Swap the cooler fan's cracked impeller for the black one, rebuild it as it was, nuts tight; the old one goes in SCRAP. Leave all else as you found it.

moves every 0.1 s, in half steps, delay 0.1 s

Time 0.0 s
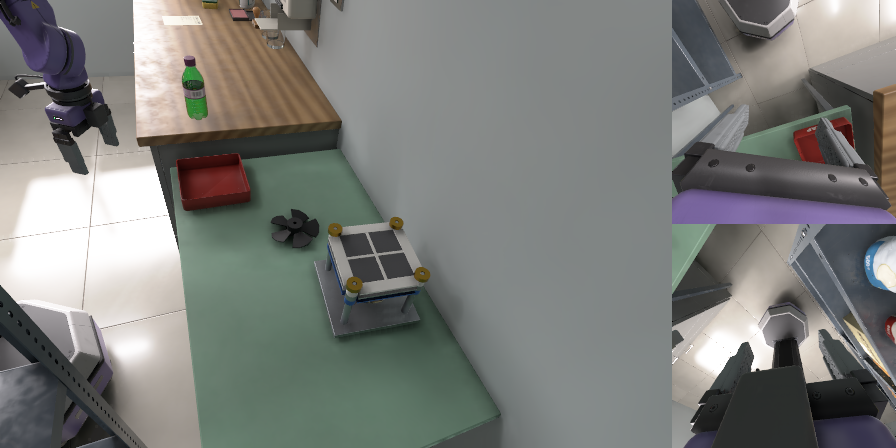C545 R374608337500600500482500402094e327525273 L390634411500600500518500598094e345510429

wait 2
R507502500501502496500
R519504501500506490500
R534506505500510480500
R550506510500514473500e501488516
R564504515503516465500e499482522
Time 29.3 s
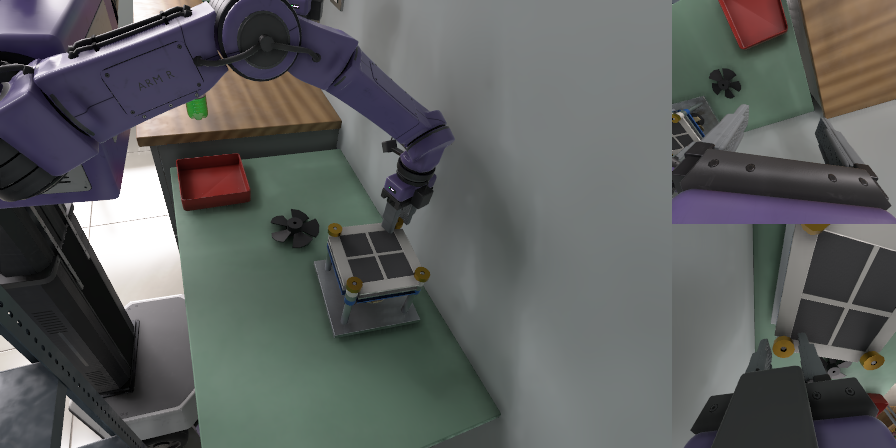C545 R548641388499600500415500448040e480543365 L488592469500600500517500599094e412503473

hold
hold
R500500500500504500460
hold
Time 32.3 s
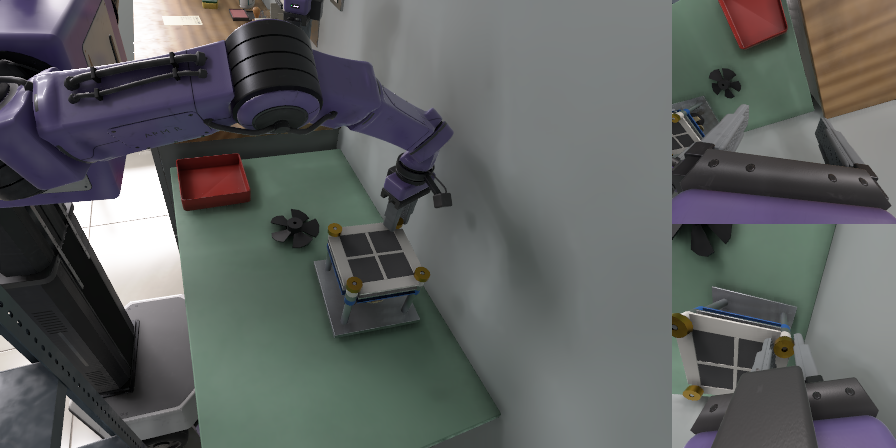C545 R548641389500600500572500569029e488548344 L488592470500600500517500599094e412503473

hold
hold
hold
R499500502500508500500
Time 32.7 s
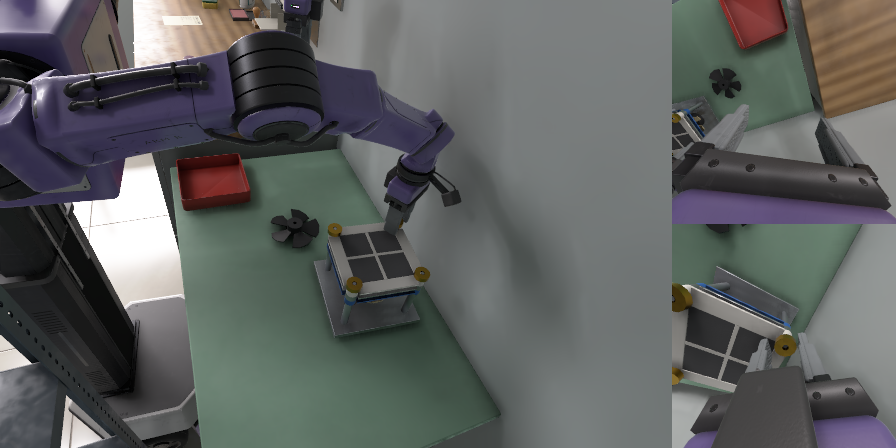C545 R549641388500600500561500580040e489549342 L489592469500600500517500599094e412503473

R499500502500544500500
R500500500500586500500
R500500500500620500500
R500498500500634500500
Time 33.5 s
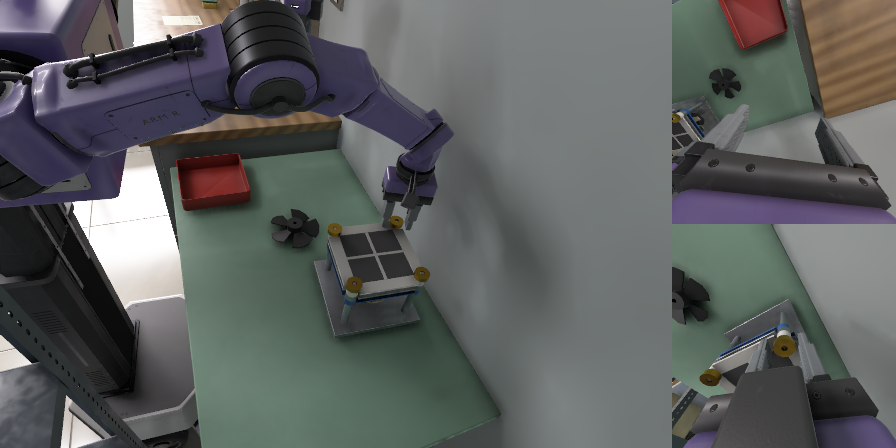C545 R548641388500600500600500496040e487545348 L488592469500600500517500599094e412503473

R500498500500638500500
R500500500500638500500
R500500500500638500500
R500500500500640500500
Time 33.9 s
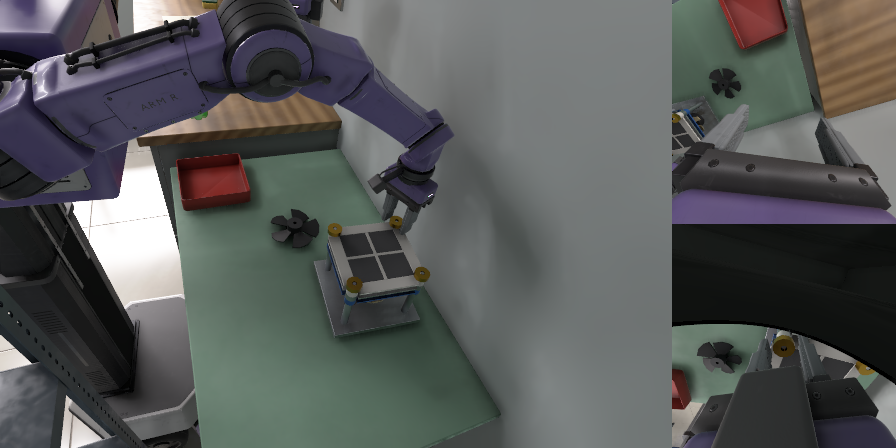C545 R548641388500600500568500427040e485543354 L488592469500600500517500599094e412503473

R500498500500640500500
R500498500500638500500
R500498500501638498500
R500500500501638498500
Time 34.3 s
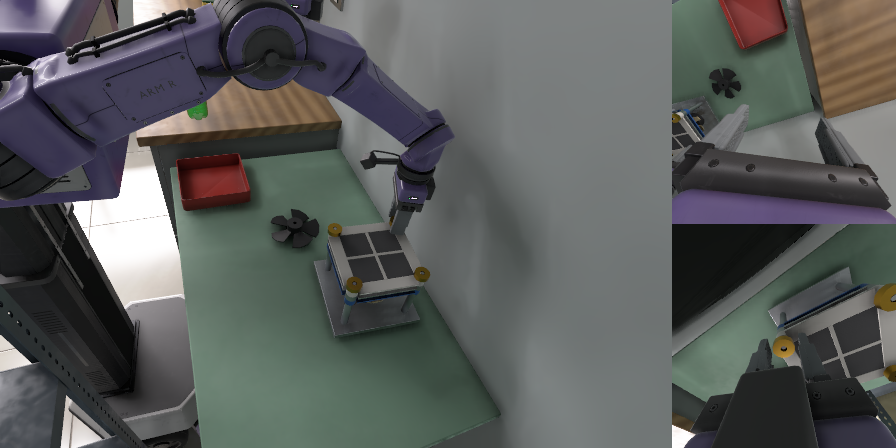C545 R549641388499600500486500401040e483543360 L488592469500600500517500599094e412503473

R498500499500638500500
R500500500500638500500
R500500500500638500500
R501500498500632500500
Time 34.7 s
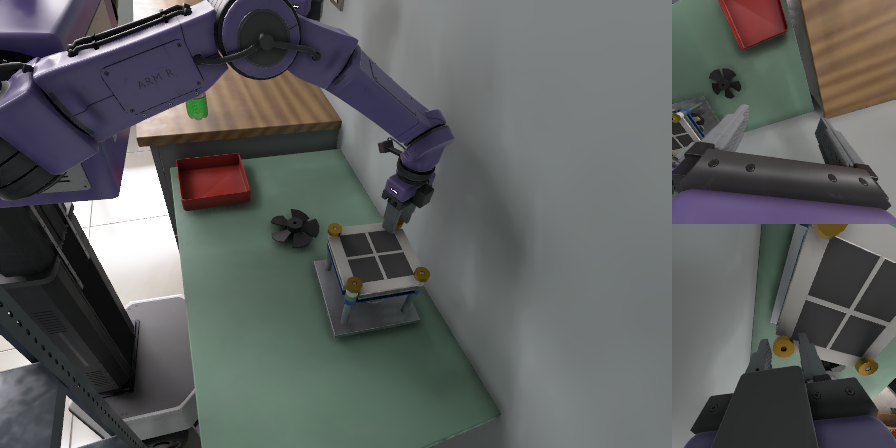C545 R548641388500600500420500440040e480543365 L488592469500600500517500599094e412503473

R500500500500596500500
hold
hold
R500500500501504498460
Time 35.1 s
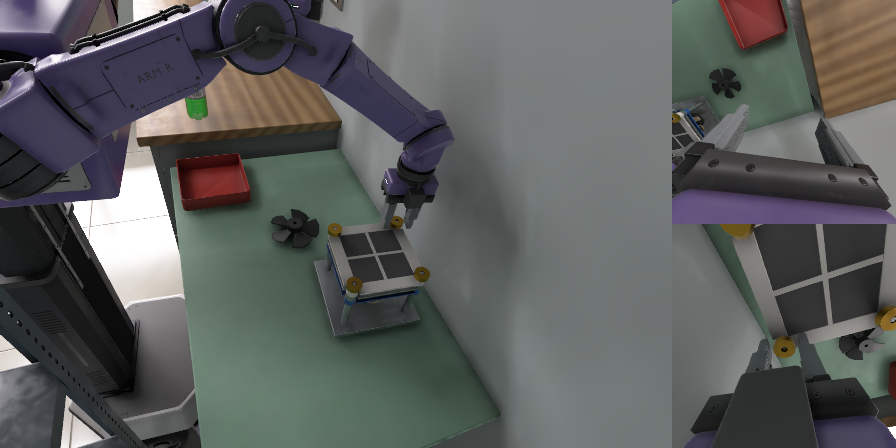C545 R549641388499600500401499486040e479544368 L488592469500600500517500599094e412503473

hold
hold
R500498500500500500500
R500498500500492500500
R500498500500456500500
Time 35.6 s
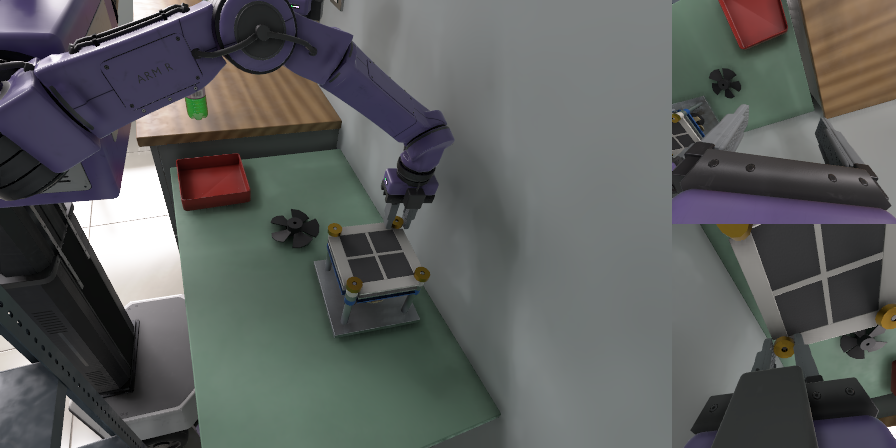C545 R549641388500600500401500487029e479544368 L489592469500600500517500599094e412503473

R500498500500416500500
R500498500500382500500
R498498499500368500500
R498498499500364500500
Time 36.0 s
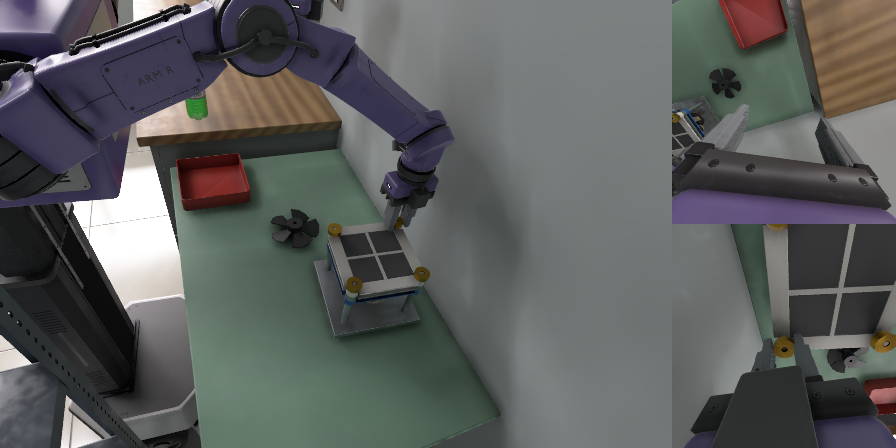C545 R549641388500600500412500453029e480543366 L489592469500600500517500599094e412503473

R498498499500364500500
R498498499500364500500
R498498499500364500500
R497498498500362500500
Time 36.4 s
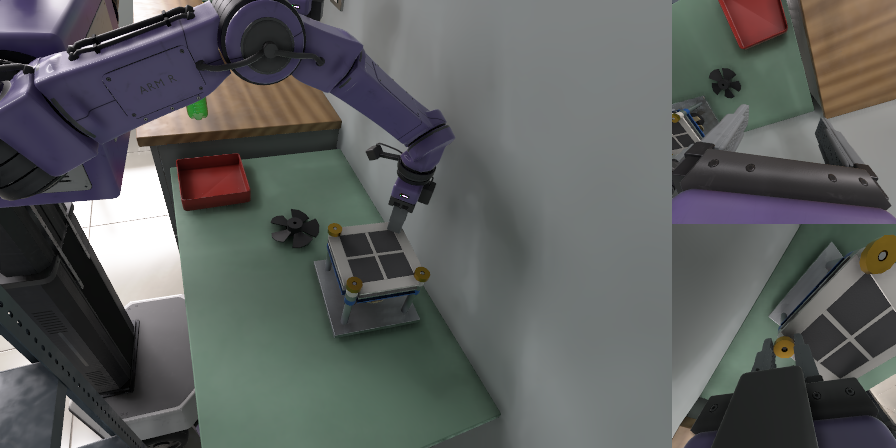C545 R549641389500600500461500408029e482543361 L489593469500600500517500599094e412503473

R497498498500362500500e514502461
R497498498498362499500
R497500498498364499500
R498500496498364499500
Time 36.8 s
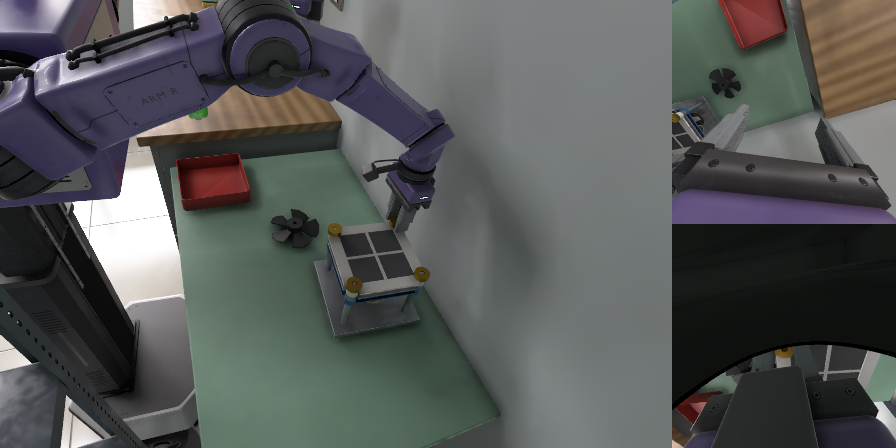C545 R549641389500600500545500411029e484543356 L489593470500600500517500599094e412503473

R498500496497364500500
R498500496497362500500
R498500496497362500500
R498500496500362500500
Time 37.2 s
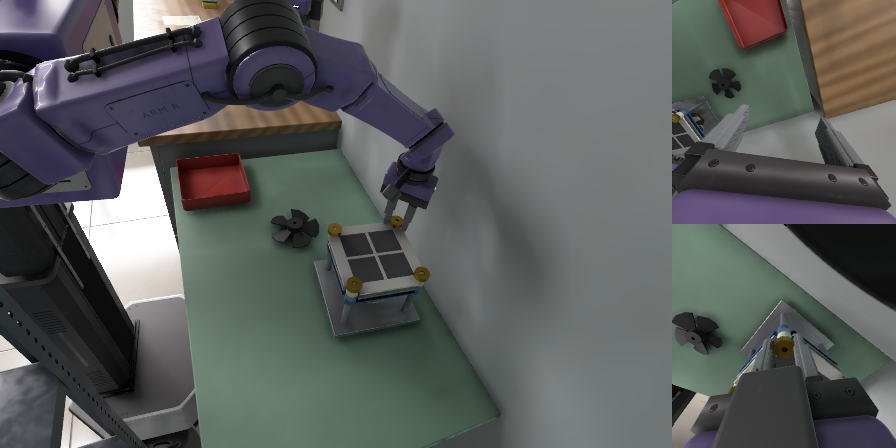C545 R549641389500600500591500459029e486544350 L489592469500600500517500599094e412503473

R499500494500364500500
R499500494500364500500
R501498496498370499500
R501496496498406499500
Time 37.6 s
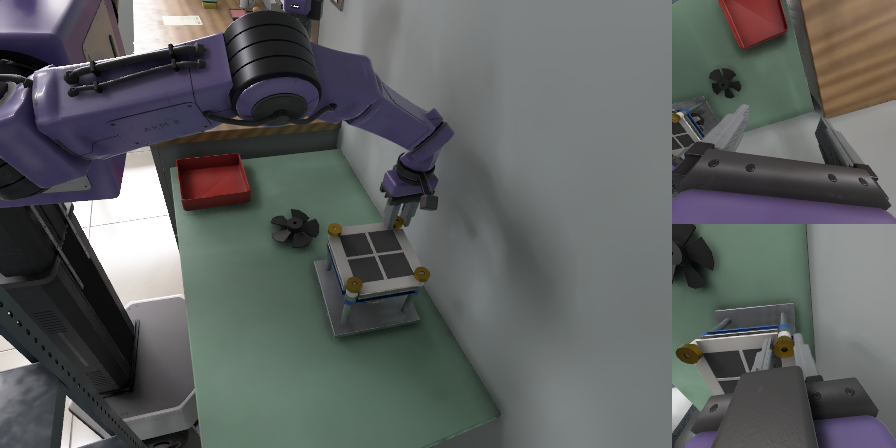C545 R548641389500600501590500543029e488547345 L488592469500600500517500599094e412503473

R501494496498448499500
hold
hold
hold
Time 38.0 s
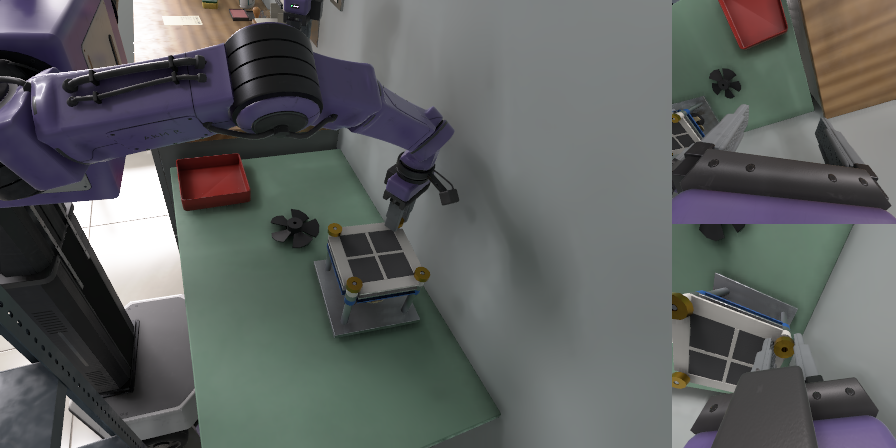C545 R548640389500600500566499575029e488548342 L488592469500600500517500599094e412503473

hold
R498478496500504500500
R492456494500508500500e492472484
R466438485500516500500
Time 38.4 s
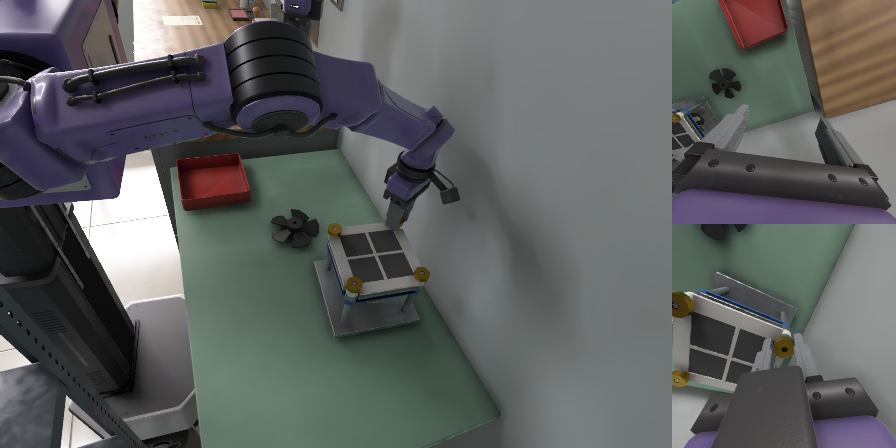C545 R548638389501600501565499576029e488547342 L489592469500600500517500599094e412503473

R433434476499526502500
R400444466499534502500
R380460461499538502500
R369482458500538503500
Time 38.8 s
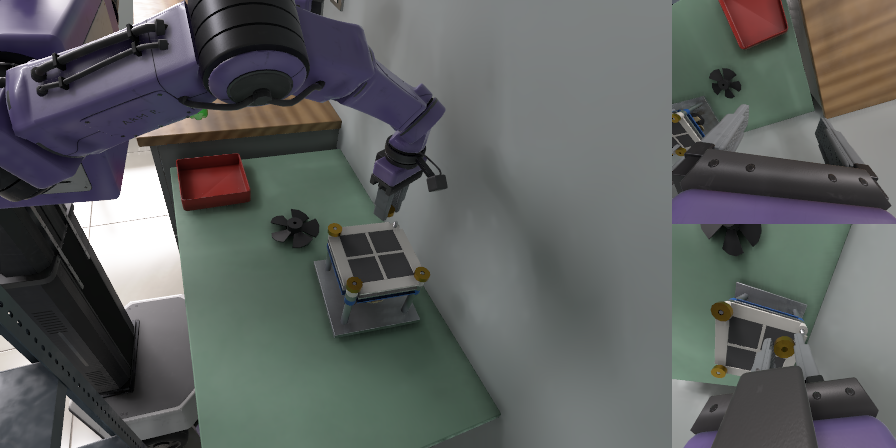C545 R538629385501600500575499566030e484536336 L489592469500600500517500599094e412503473

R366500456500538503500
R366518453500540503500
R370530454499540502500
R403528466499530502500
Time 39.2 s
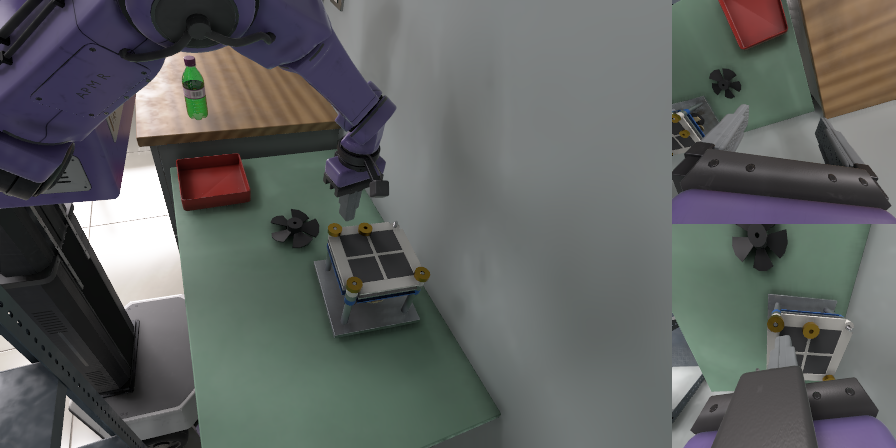C545 R520628379501600500586499552000e474521329 L488592469500600500517500599094e412503473

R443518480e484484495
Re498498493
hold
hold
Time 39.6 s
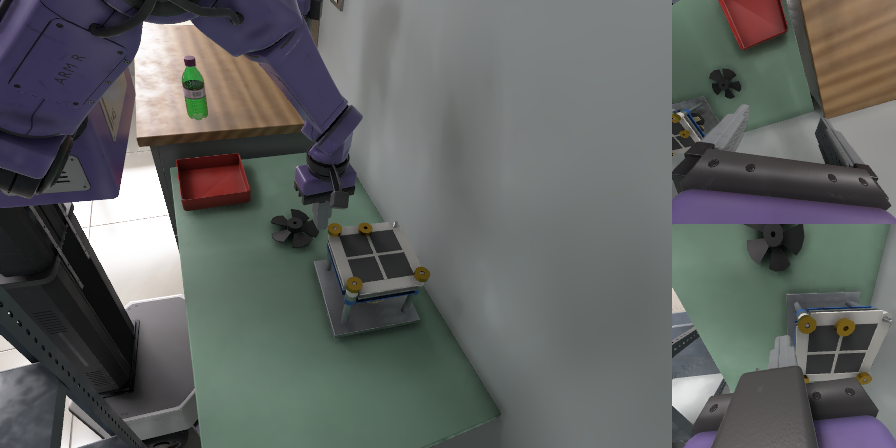C545 R507631374501600500592499540000e469516329 L488592469500600500517500599094e412503473

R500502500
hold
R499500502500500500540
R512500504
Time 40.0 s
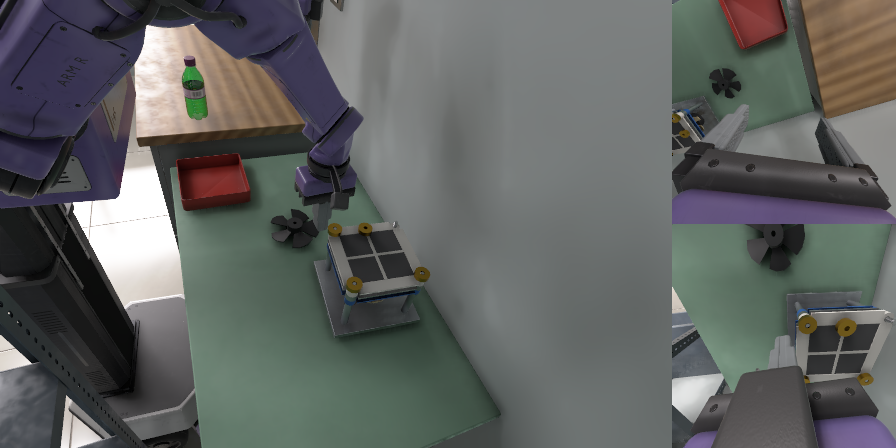C545 R507632374501600500592500540000e470517328 L488592469500600500517500599094e412503473

R533502509
R560502519
R581504528
R592506530
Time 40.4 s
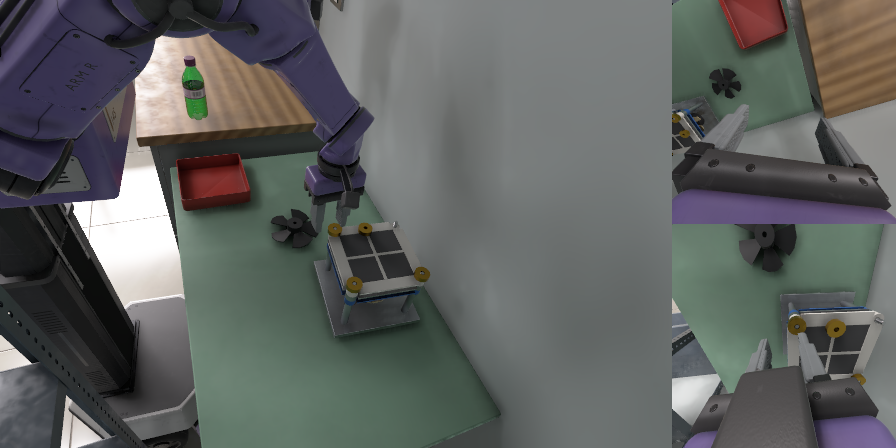C545 R513632376500600500592500540040e472519329 L488592469500600500517500599094e412503473

R589506528
R575506526
R560504519
R542502514
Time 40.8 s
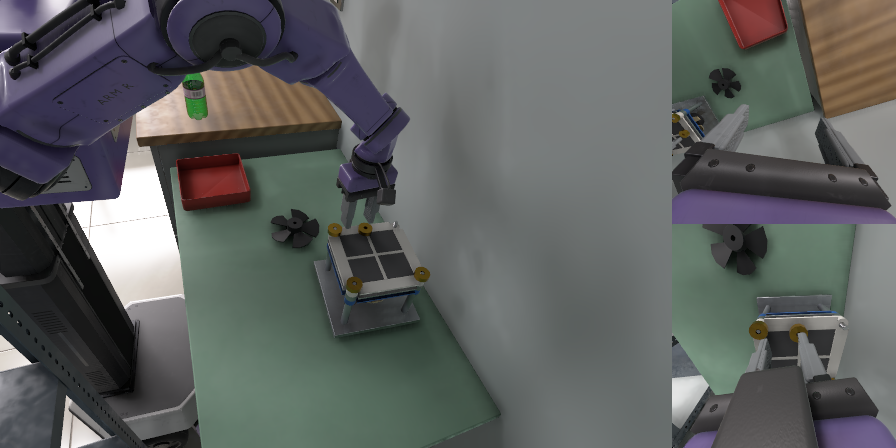C545 R527633381500600500592500540040e478526334 L489592469500600500517500599094e412503473

hold
hold
hold
hold
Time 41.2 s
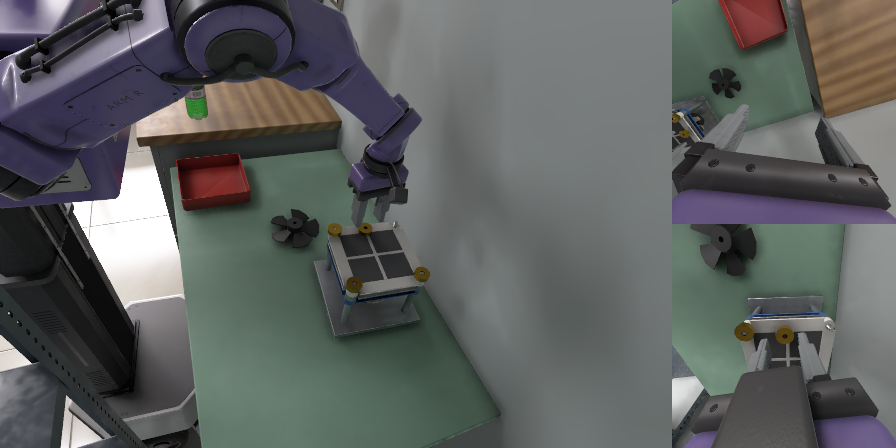C545 R531633382500600500592500540040e481530336 L488592469500600500517500599094e412503473

R500518500
R502536501
R502550501
R502548501502500501500
R500534500
